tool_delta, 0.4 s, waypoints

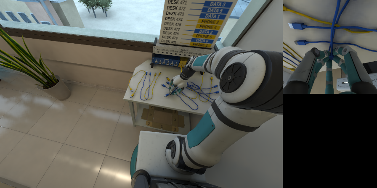R 238 578 441, -26 96 -5, -17 -10 -98, 16, tips 0 -13 145, 20 -5 145, 10 13 147, -12 13 145, -8 -3 147. Base. Camera 616, 0 81 59, 100 0 0

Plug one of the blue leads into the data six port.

R497502487500500500485t500508496i486503493m490487491r510490493l516506489
